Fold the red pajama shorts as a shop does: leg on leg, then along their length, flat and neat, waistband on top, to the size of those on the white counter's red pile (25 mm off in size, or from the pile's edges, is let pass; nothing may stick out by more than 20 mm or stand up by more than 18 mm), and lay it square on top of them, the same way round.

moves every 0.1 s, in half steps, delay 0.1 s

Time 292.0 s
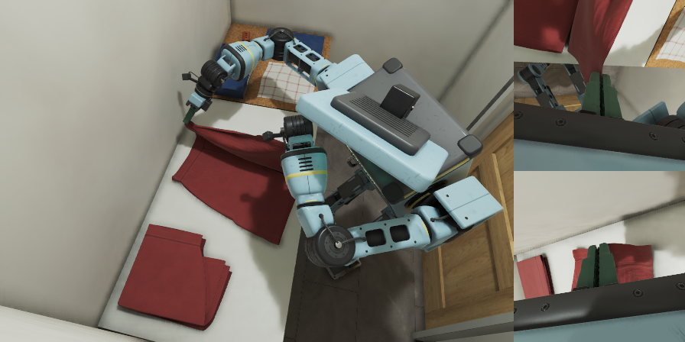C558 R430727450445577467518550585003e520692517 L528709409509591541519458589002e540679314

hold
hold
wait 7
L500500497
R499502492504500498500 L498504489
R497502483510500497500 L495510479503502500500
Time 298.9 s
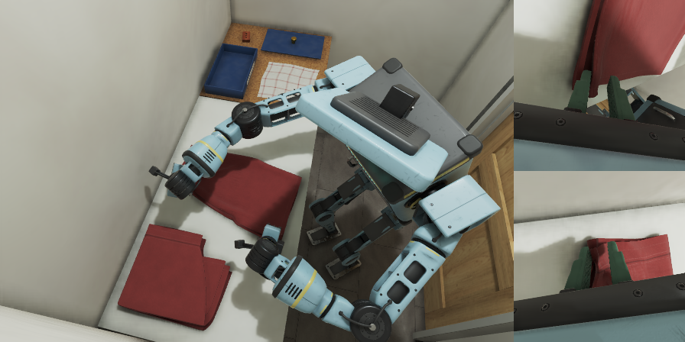C558 R421752404469575558524447581024e490701429 L511754348520579558526439575024e566715276

R495498476 L495498476
R495496476 L493496473
R496492478 L493492473
R499484482 L492486477
R501478486499500502497 L493480483499500502496
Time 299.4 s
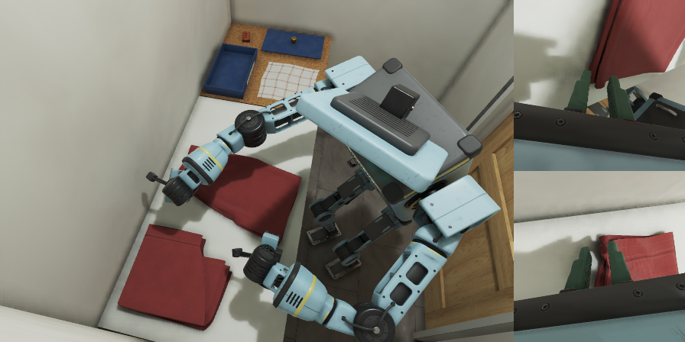C558 R420750398469575558524447581024e493700417 L509752340520579558526439575024e567713275

R503470492492502501500 L497470490490500503500
R506466502480502500492 L502462501480500508494
R508464516473504500500 L505462514471500509500
R511470523471504499496 L508466523467500511496
R510478530470504500500 L510474534467500511500e472452514
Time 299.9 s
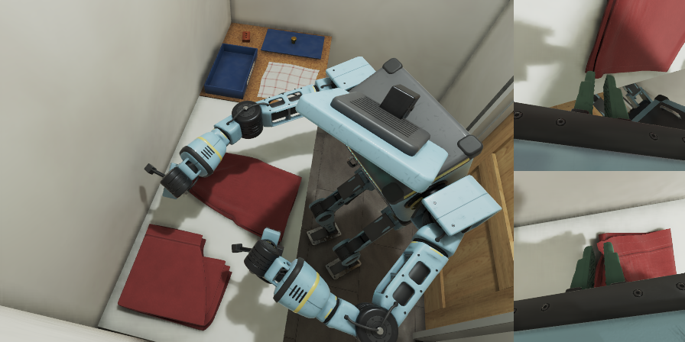C558 R421742398469583546526460588010e488695433 L509743341515588544529453584010e564704275

R511486533473502500500 L510484537470500510500
R506494522483502500500 L505492524481500506500
hold
R500502497498500499500
hold
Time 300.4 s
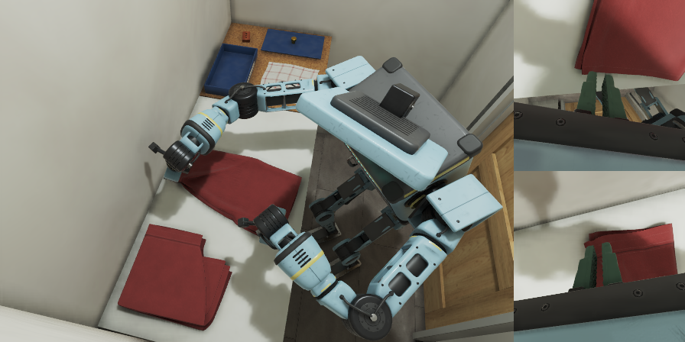C558 R423739403469589533527475593010e486696446 L511740346510596528531471590010e560698278

R499500504 L500500503
R502506514496502499500
R504512522493502500500
R505518531490504497500
R504520535487504498500
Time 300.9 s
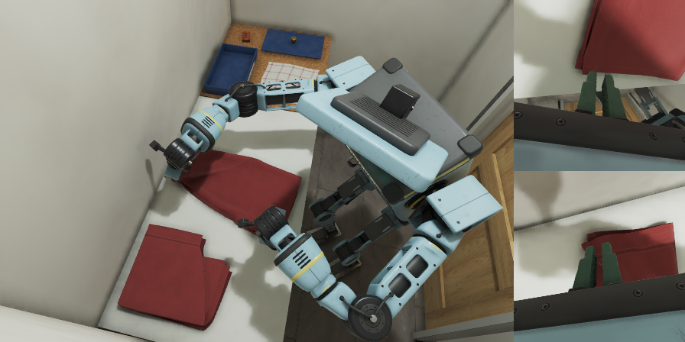C558 R423740406470591530528478593010e486697450 L511740346510596528531470590010e560699278

R503522537484504498500
R504524535482506497500
R503526530481506496500
R503528527482506497503
R503528520485506497503
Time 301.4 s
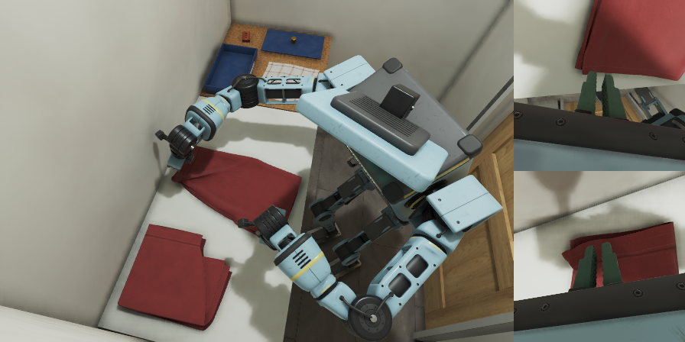C558 R424748416474595515533494594010e489702467 L511740347510596528531470590010e560699278

R502528511488504496496
R501528506491502499500
R500526503497500500500
R500524503
R500522503
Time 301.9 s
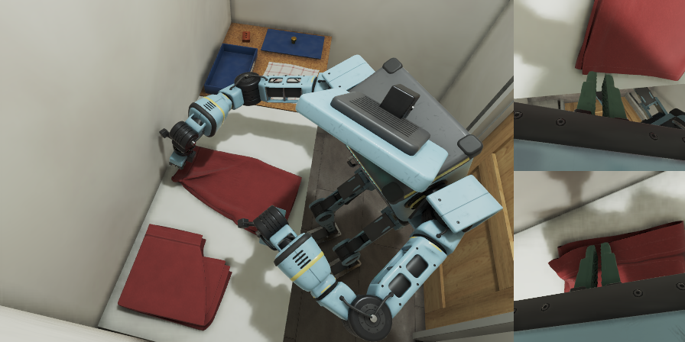C558 R425755418476597509535500594007e490706470 L511740347510596528531470590010e560699278

R499518502
R500514500500500500508
R500508497
R497504493500500500511
R497504490
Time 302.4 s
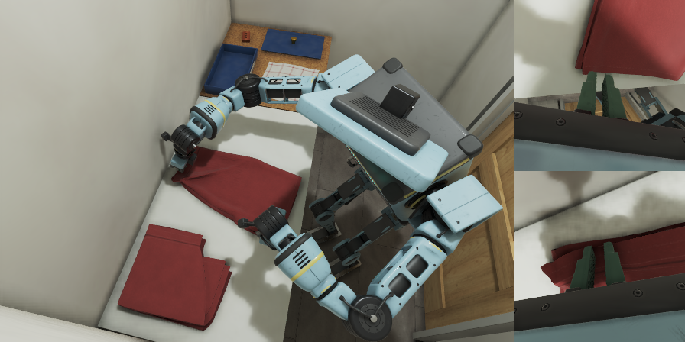C558 R425758418476597509535500594021e490707469 L511740347510596528531470590010e560699278

R497504490500500500509
R497504490497500500500
R497504490497500500509
R497504490
R497504490500500500508
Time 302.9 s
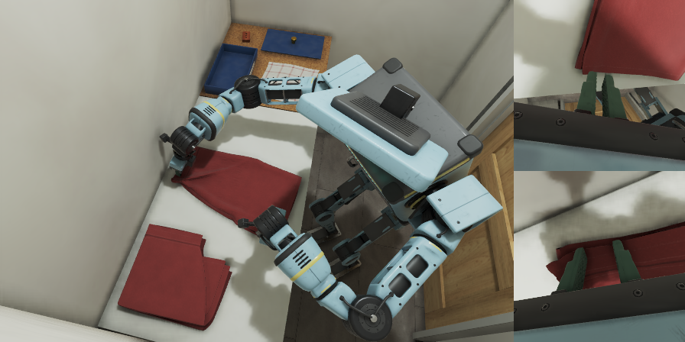C558 R424758416475597508535502594040e490707468 L511740347510596528531470590010e560699278

R497504490
R497504490500500500509
R497504488
R497504490500500500508
R497504490
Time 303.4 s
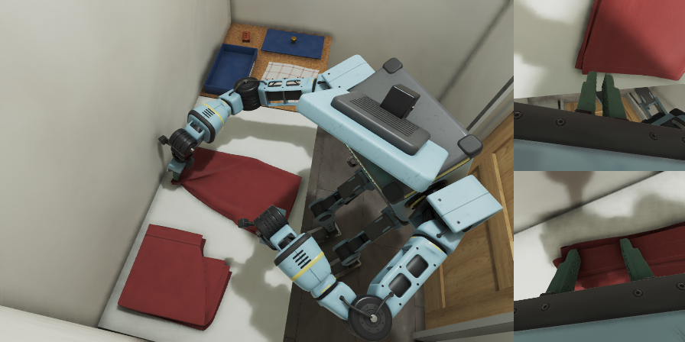C558 R423758413475596508535502594061e489707465 L511740347510596528531470590010e560699278

R497504490498500499509
R497504490
R497504490500500500508
R495504489
R497504490500500500508
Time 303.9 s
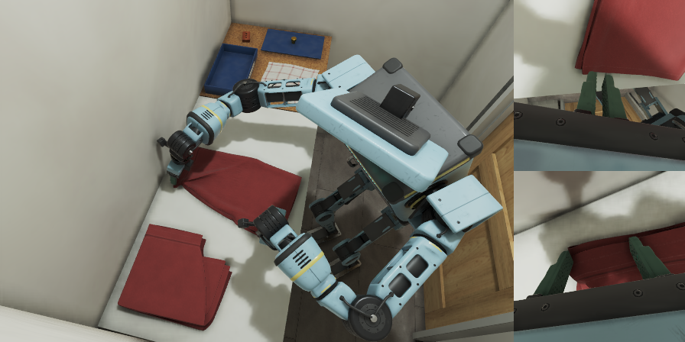C558 R422758411475597508535501594080e489707462 L511740347510596528531470590010e560699278

R495504489
R497504490498500499508
R495504489
R497504490
hold
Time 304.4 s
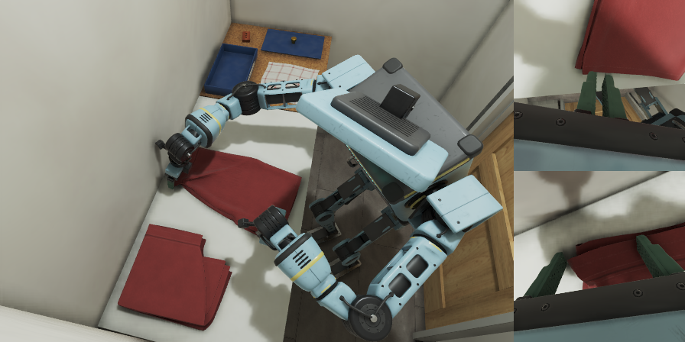C558 R421758409476597508535501594096e488706459 L511740347510596528531470590010e560699278

R500504497499500502500
hold
R500504497
R500502497497500500497
R500494497
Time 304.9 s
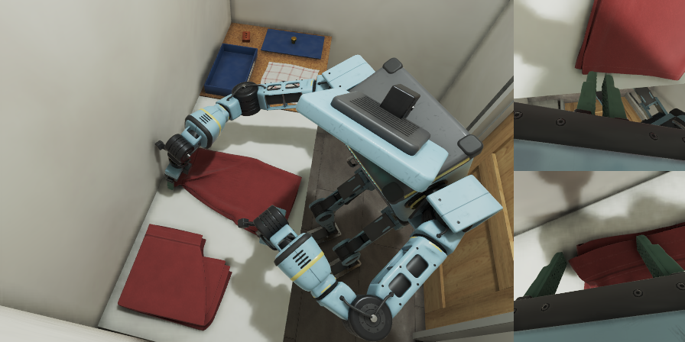C558 R421758408475597508535501594096e488706459 L511740347510596528531470590010e560699278

R501486498500500500494
R501476498
R504472498500500500493
R506470499
R508470499501498498487
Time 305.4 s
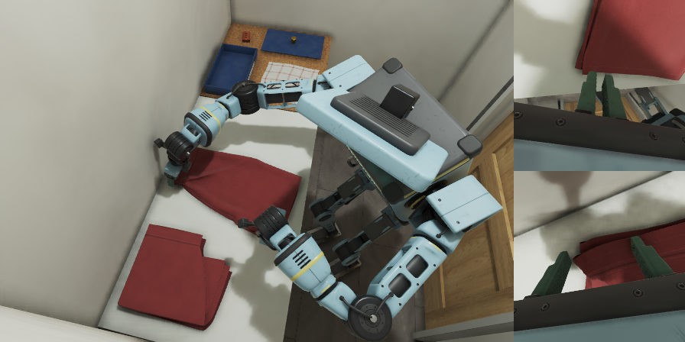C558 R422753408475597508535501594081e488704460 L511740346510596528531470590010e560699278

R513472499
R518474499501498498482
R534474500500496497500
R550476499498496496479
R565480503498496496500
